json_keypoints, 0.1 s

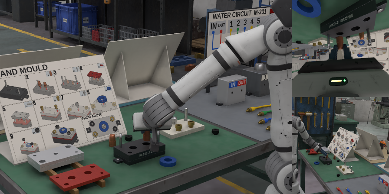R 457 190 85, 69 -43 -58, 53 85 0, 19. Base. Camera -574 1113 624, 71 -63 -30, -66 -75 1
{"arm": {"points": [373.8, 241.6, 154.8, 446.6, 173.4, 85.3, 467.1, 206.1, 85.5]}, "base": [0.0, 0.0, 0.000]}

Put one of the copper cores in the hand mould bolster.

{"arm": {"points": [372.3, 239.9, 150.2, 452.0, 181.2, 81.6, 462.3, 198.4, 81.8]}, "base": [0.2, 0.0, 0.000]}
